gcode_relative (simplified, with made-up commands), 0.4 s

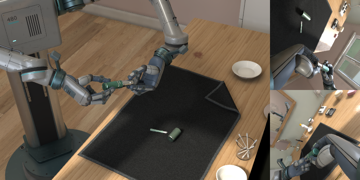R 599 139 194, -7 98 -16, 86 -2 -51, 16, tips 15 32 122, 23 64 122, 7 63 122, -8 29 64, -17 30 57. L 593 220 172, 13 -95 28, -36 21 91, 14, tips 14 -32 121, 24 -61 123, 6 -62 122, -8 -30 70, -18 -31 63. Camera 1524 -170 961, -71 30 -63, 43 90 -5

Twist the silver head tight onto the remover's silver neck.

T1 G91 G1 X0.1 Y-0.1 Z0.0 A0.0 B0.0 C0.0 S0.7
T1 M100 (thumb) 1.1 5.7 -2.2
T1 M100 (index) 0.2 -3.6 -0.4
T1 M100 (middle) -0.7 -3.7 -1.1
T2 G91 G1 X0.1 Y-0.1 Z0.0 A0.0 B0.0 C0.0 S20.4
T2 M100 (thumb) 0.8 7.6 1.8
T2 M100 (index) 1.0 -6.0 1.8
T2 M100 (middle) 0.0 -5.1 0.9
T2 M100 (ring) 0.2 0.2 2.1
